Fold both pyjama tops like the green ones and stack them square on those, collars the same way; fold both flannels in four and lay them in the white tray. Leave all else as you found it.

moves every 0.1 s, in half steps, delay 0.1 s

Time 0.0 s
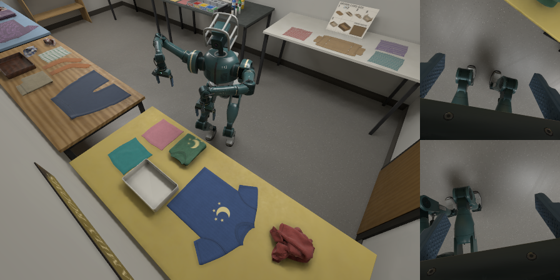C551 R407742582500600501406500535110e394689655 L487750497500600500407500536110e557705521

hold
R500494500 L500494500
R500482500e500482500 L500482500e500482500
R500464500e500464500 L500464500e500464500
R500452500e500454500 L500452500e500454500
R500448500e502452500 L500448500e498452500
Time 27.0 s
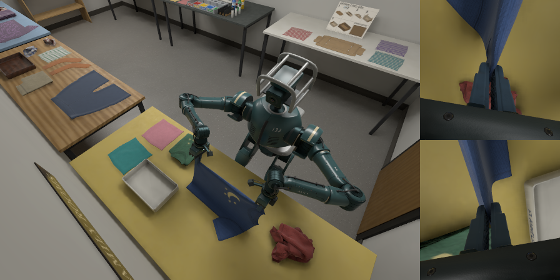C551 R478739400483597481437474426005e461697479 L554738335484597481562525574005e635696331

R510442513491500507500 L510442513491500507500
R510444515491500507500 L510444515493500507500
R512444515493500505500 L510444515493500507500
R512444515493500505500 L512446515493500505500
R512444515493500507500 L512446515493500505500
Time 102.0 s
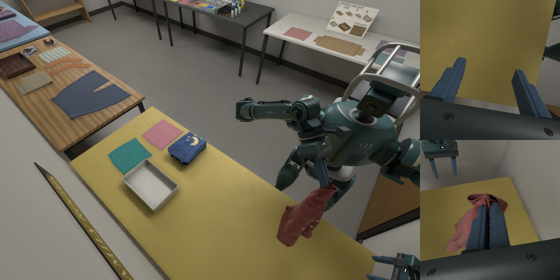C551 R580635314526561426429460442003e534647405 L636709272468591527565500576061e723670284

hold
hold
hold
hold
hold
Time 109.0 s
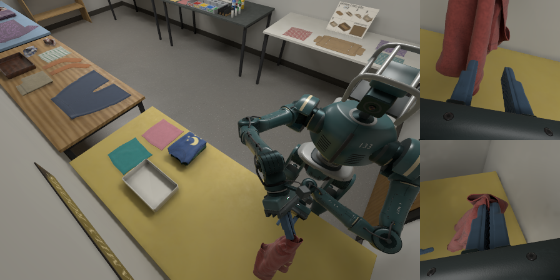C551 R555657285526561426429460442003e537660392 L571724308438526426424500565032e657707295

hold
hold
hold
hold
hold
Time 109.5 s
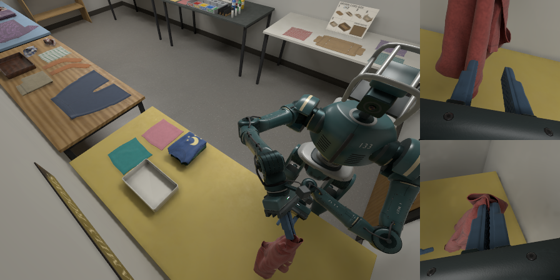C551 R555657285526561426429460442003e537660392 L571724308438526426424500565032e657707295

hold
hold
hold
hold
hold
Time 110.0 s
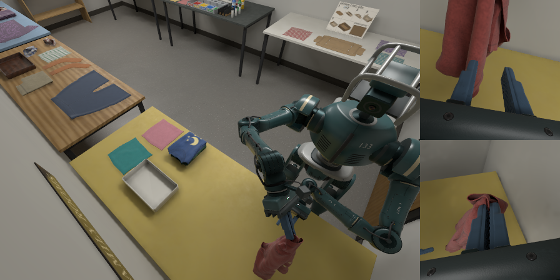C551 R555657285526561426429460442003e537660392 L571724308438526426424500565032e657707295

hold
hold
hold
hold
hold
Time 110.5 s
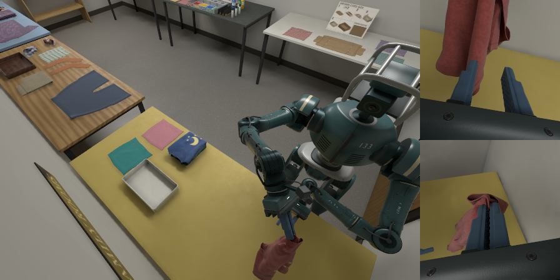C551 R555657285526561426429460442003e537660392 L571724308438526426424500565032e657707295

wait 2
R500500500500504500500 L500500498
R500500500500508500500 L497500496
R500498500500514500500 L497502494
R498498500500518500500 L495502495
R500500500500518500500 L495502495
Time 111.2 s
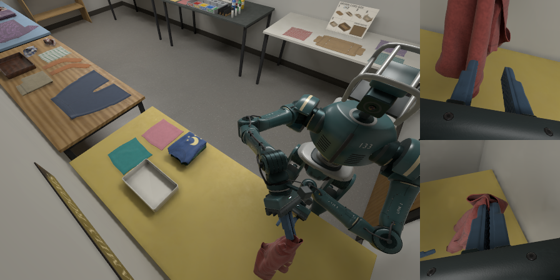C551 R555657285521562424425460447003e537659392 L570725307438526426424500565032e657707295

R500500500500518500500 L495502495
R500500500500518500500 L497502494
R500500500500520500500 L497502494
R500500500500520500500 L495502493
R500498502500518500500e501482506 L495502493
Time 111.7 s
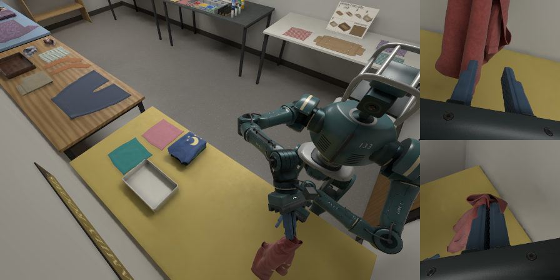C551 R555657285507562421417460461003e536657394 L569725306438526426424500565032e657707295

R500500502500518500500 L497502494
R500498500500518500500 L497502494
R500500500500518500500 L495502493
R500500500500520500500 L495502493
R500500500500520500500 L495502495
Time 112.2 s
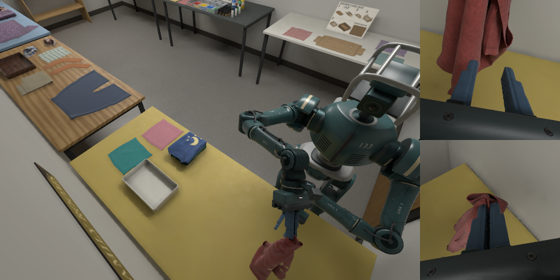C551 R555657285494562421411460476003e537654394 L568726304438526426424500565032e658707294

R502498500500518500500 L497502494
R500500500500518500500 L497502494
R500500500500518500500 L495502493
R500500500500514500500 L495502495
R500500500500510500500
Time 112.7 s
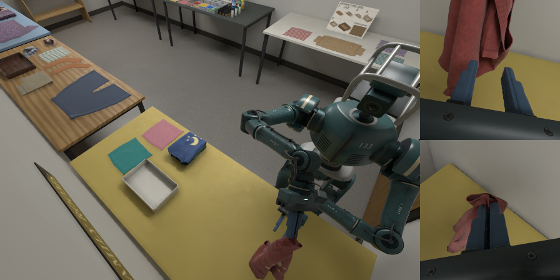C551 R555657285480562424409460491003e539651392 L567726302438526426424500565032e658707294

R500500500500506500500 L500500498498500502500
hold
L500500500500500500500
L500500500
hold
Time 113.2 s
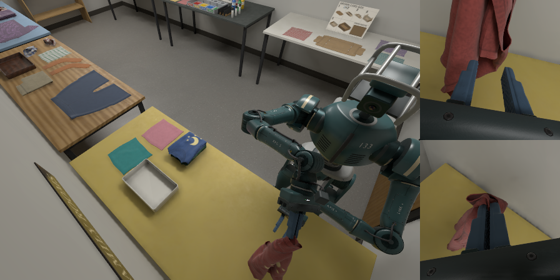C551 R555657285478562424408460495003e540650391 L566726302437525426424500565032e658707294

hold
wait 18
L498502498498500500500
L495506497496500503500e498496498
L493510493497500505500
L490510489495500505503
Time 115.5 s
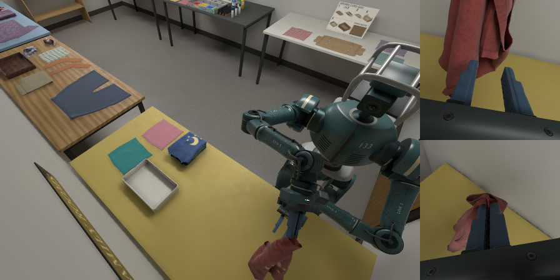C551 R555657285478562424408460495003e540650391 L566727302437524426424500565032e658706294

L488512489493500505500
L488512489493500505500
L488510489495500505500
L490506489495502505500
L490504487495502505500
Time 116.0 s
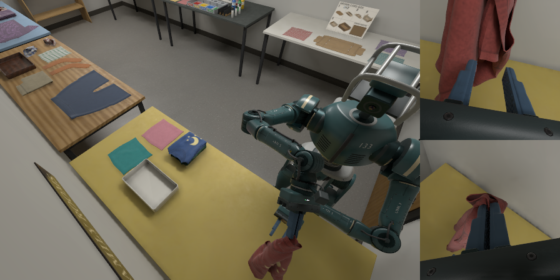C551 R555657285478562424408460495003e540650391 L563730299436517425424500565035e657708295

L490504485
L488504487498500502500
L488502487
L488502487498500502500
L488502485
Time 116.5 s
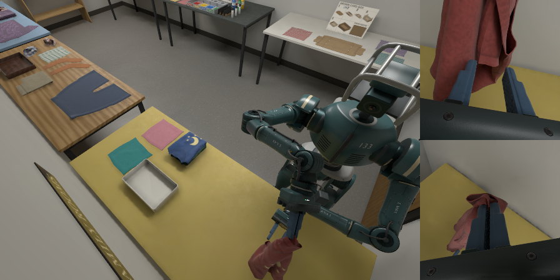C551 R555657285478562424408460495003e540650391 L560731295435513425424500565035e657708296

L488502485e492492499
L488500485498500500500
L490500487
L493500491
L495500497500500502500
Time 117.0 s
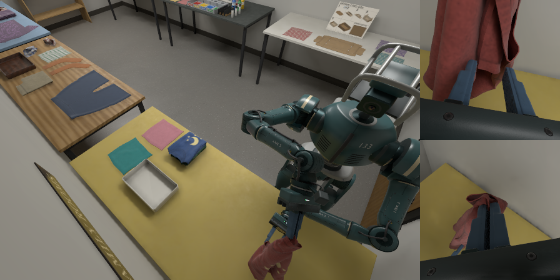C551 R555657285478562424408460495003e540650391 L557731291435511424424501565035e655707296

hold
hold
hold
hold
hold
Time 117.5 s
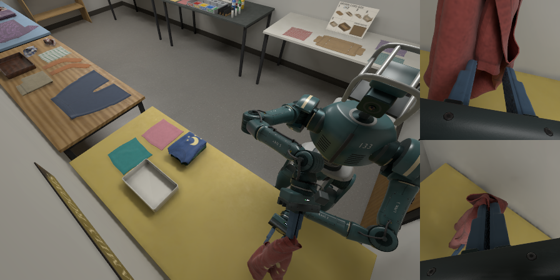C551 R555657285478562424408460495003e540650391 L556731291435511424424500565035e655707296

hold
hold
hold
hold
hold
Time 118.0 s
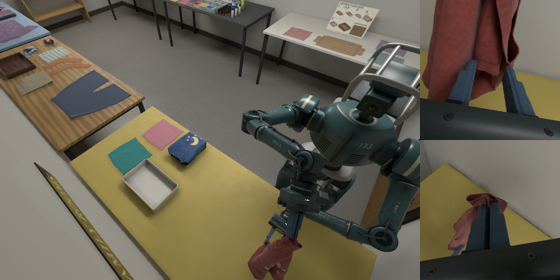C551 R555657285478562424408460495003e540650391 L556731291435511424424500565035e655707296

hold
hold
hold
hold
hold
hold
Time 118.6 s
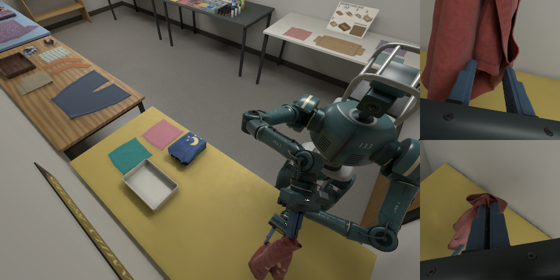C551 R555657285478562424408460495003e540650391 L556731291435511424424500565035e655707296

hold
L497498496
L495498491
L492498489
L493500491
hold
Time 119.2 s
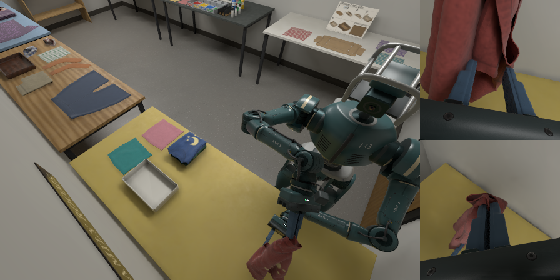C551 R555657285478562424408460495003e540650391 L555731289435511424424500565035e655707296

hold
L500498500
hold
L500500500
hold
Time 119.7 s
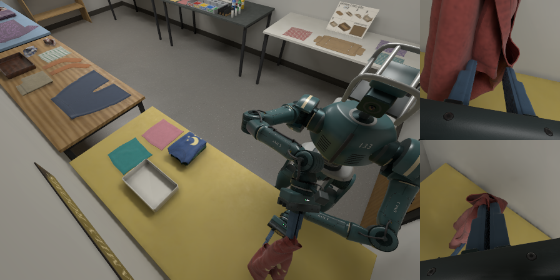C551 R555657285478562424408460495003e540650391 L555731289435511424424500565035e655707296

hold
hold
L500500500500500500495
hold
hold
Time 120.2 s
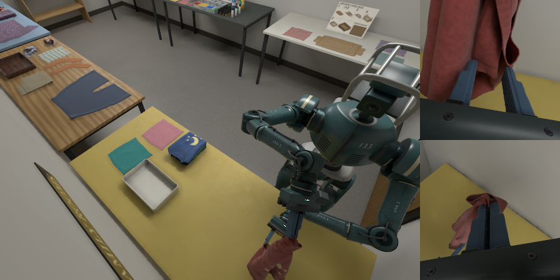C551 R555657285478562424408460495003e540650391 L555731289435511424424500565030e655707296

hold
L500500500500500500494
hold
hold
hold
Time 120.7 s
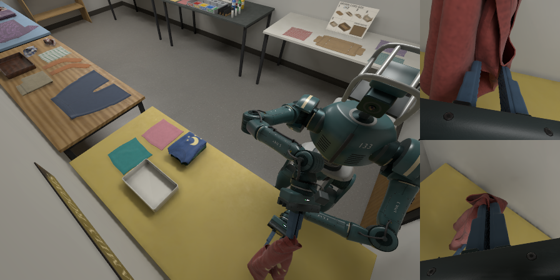C551 R555657285478562424408460495003e540650391 L555731289435511424424500565024e655707296

L500500500500500500495
hold
hold
hold
L500500500500500500495
hold
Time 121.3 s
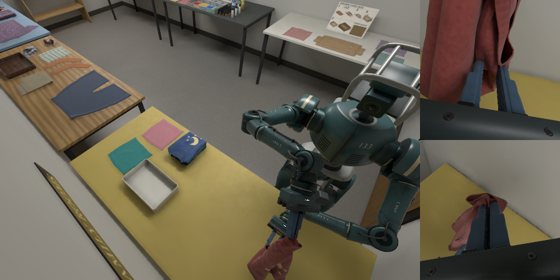C551 R555657285478562424408460495003e540650391 L555731288435511424424500565014e655707296

hold
hold
L500500500500500500493
L500500500500500500493
hold
L500500500500500500495
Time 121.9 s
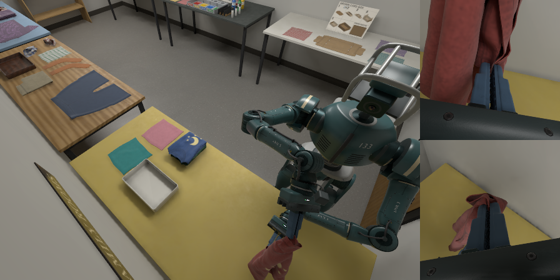C551 R555657285478562424408460495003e540650391 L555731288435511424424500565003e655707296

hold
hold
hold
hold
hold
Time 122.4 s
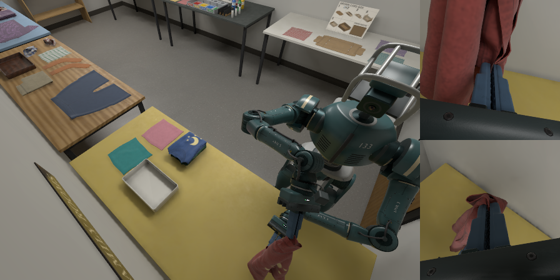C551 R555657285478562424408460495003e540650391 L555731288435511424424500565002e655707296

hold
hold
hold
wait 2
R500498502501498504500 L512496511501502496500
R501496506503494508500 L525492523501504492500
